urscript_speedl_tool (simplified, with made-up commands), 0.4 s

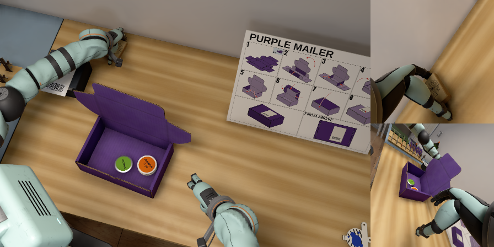R 24 1169 302, -7 99 12, -49 -14 86, 65, tips 13 0 104, 18 78 105, 3 78 105. L -231 1333 830, -8 100 4, -39 1 -92, 81, tips 13 11 103, 18 -88 105, 3 -90 105. Base. Camera 1346, -1 92 39, 100 1 0

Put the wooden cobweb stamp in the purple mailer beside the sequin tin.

right: speedl(in_tool([0.000, 0.000, 0.000, 0.00, 0.00, 0.00]), a=5)
right: rq_move(47)
right: set_thumb([0.000, 0.000, 0.000])
right: set_index([0.000, 0.000, 0.000])
right: set_middle([0.000, 0.000, 0.000])
left: speedl(in_tool([0.000, 0.000, 0.000, 0.00, 0.00, 0.00]), a=5)
left: rq_move(19)
left: set_thumb([0.000, -0.016, 0.003])
left: set_index([0.000, 0.015, 0.003])
left: set_middle([0.000, 0.014, 0.001])
set_base([0.000, 0.000, 0.000])
